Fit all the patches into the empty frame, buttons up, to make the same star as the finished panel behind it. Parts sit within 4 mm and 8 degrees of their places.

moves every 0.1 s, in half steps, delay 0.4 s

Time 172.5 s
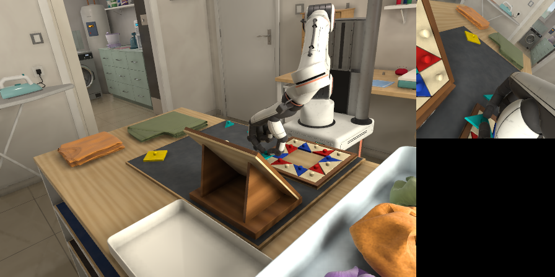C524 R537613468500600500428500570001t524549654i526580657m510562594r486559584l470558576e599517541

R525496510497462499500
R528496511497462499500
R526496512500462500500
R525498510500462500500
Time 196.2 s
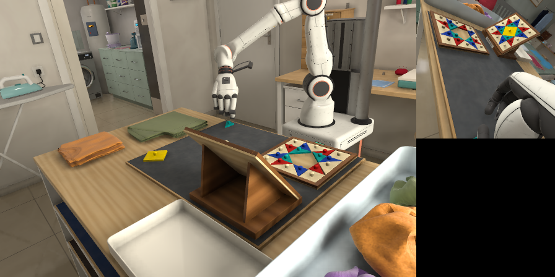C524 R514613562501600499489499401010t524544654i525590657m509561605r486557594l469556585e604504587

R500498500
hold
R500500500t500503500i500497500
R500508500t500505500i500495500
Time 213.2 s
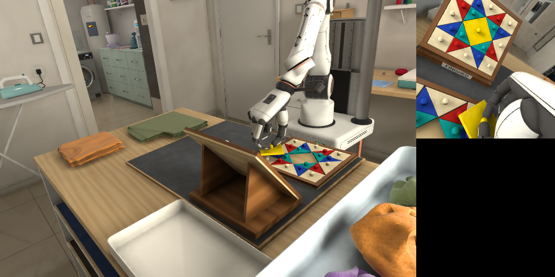C524 R544613477499600500411499455000t524550655i526580658m509562595r486559584l469558576e613503580

R525510494
R511506498
hold
R498498501499500498500
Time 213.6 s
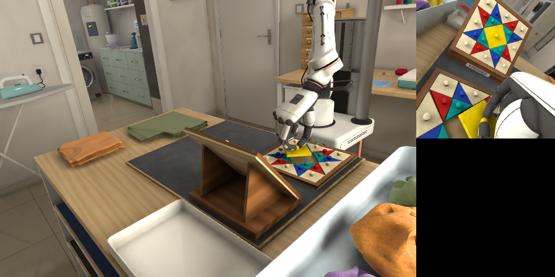C524 R563613473499600500411499455000t524550655i526580658m509562595r486559584l469558576e615503581

R498498501
R499500503
R498508501
R498516501
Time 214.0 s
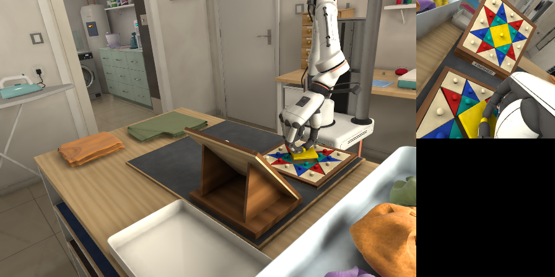C524 R566615472500600501411500455000t524550655i526580658m509562595r486559584l469558576e615503580

R498522501500502500500
R499520503
R499514503498500501500
R499508503
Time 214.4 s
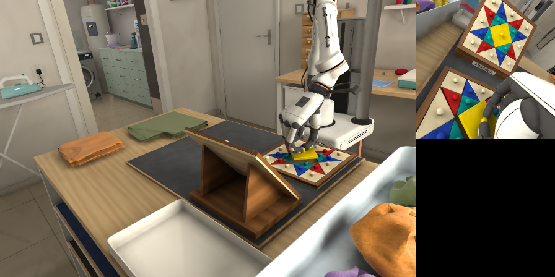C524 R566616472500600500411501455000t524550655i526580658m509562595r486559584l469558576e615503580

R501504502
hold
hold
hold
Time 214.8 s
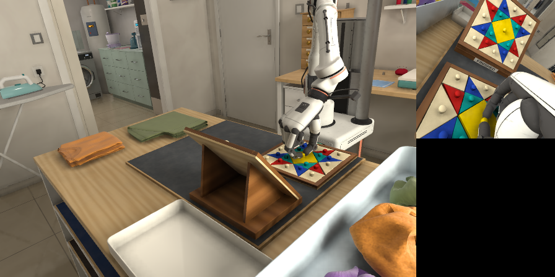C524 R566620472500600500410500456000t524550655i526580658m509562595r486559584l469558576e614503578

R499498503t501502500i500498499
Rt500499500i500499500
R498496501i500501500
Rt500498500i500502500
R499490503t500498500i500503500
R499484503t500497500i500503500
R500468504500502500500t500492499i499509499m500500504r500500503l500499502
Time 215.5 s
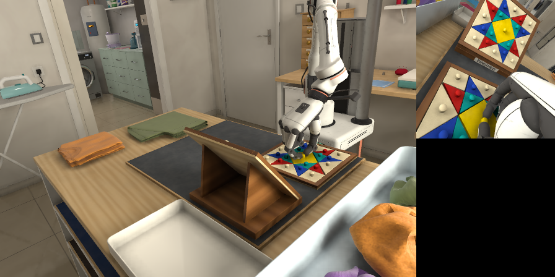C524 R566620472500600500410500456001t524549655i526580658m509562595r486559584l469558576e614503578

R501450506t499488501i498513499m500499507r500501504
R502424515500506500500t498484504i497517500m499500508r500501505l500499502
R503410524502512499500t498488505i497513503m499500506r500500503l500500502
R506410536502518499500t499494502m500500504r500500503l500500502
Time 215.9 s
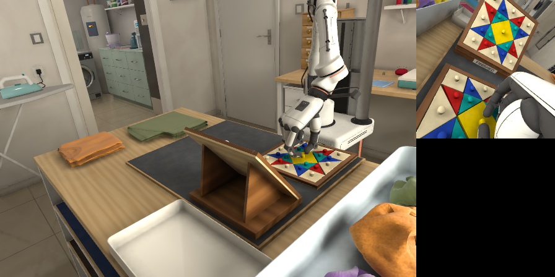C524 R566618472500600500410500456005t524546655i526584658m509562595r486559584l469558576e614503579

R507422542502520499500l501500502
R507428545502522499500m500500501r500499502l501500502
R507430545502522499500r500499502l501500502
R506440541502520499500l500500502
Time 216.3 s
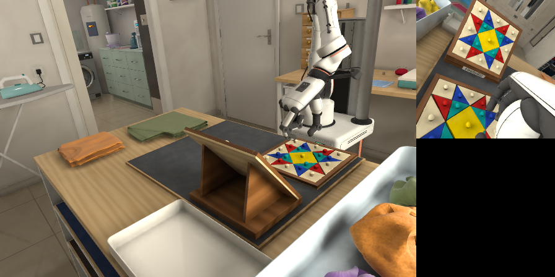C524 R566601475500600500407500462031t522530659i523602659m509562604r486559589l469557579e616503587

R504454530503516501500r500499502l500500502
R501470521503510501500l500499502
R500484512r500499501
R499492505502502499500l501499501
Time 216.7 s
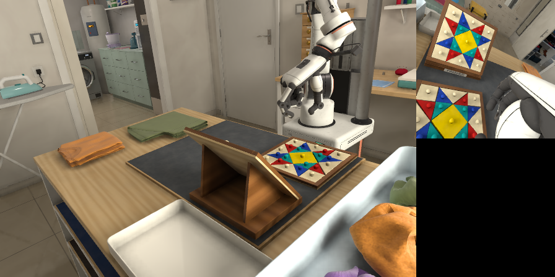C524 R568586485500600499403500478031t522529658i522603660m509562605r486559592l469557581e618504597

Rl501499501
hold
hold
hold
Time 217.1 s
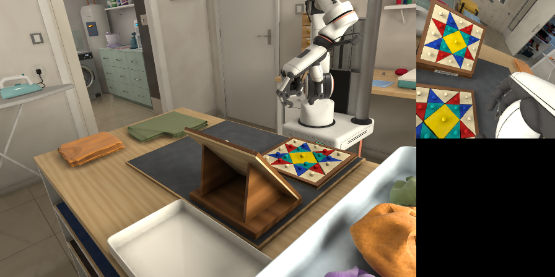C524 R569580489500600499401500484032t522529658i522603660m509562605r486558594l469556584e619504601

hold
R498500501
hold
hold
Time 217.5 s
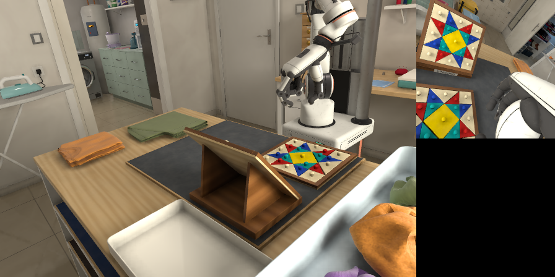C524 R569580489500600500401500484032t522529658i522603660m509562605r486557594l470555584e619504600

R499500503
hold
hold
hold
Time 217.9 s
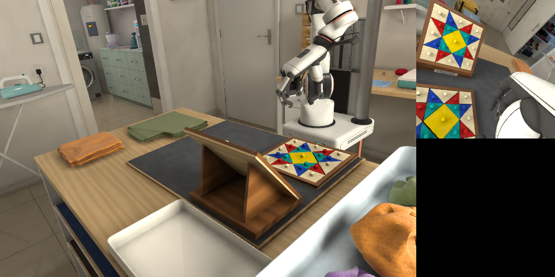C524 R569580489500600500401500484032t522529658i522603660m509562605r486557594l470555584e619504600

done
